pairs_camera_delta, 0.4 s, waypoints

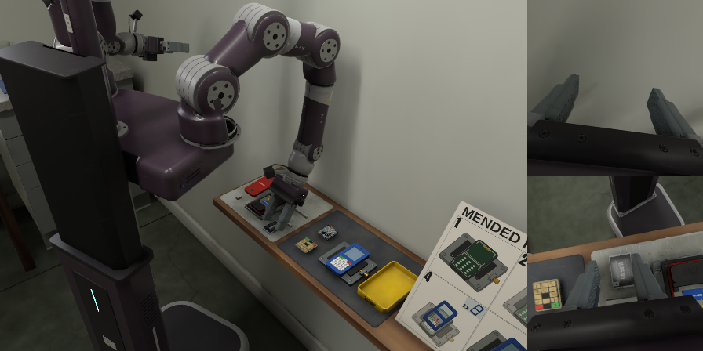R 29 126 1200, -40 89 22, -62 -44 65, 44. L -282 -413 1418, 75 -10 65, 66 19 -73, 94. Base. Camera 821, 0 -82 -57

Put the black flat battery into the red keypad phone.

R: position x=-7 y=+10 z=+10 rotation rx=+0.3 ry=+0.1 rz=-0.3 | L: position x=+0 y=+0 z=+0 | base forward=+0 left=+0 turn_left=+0.0
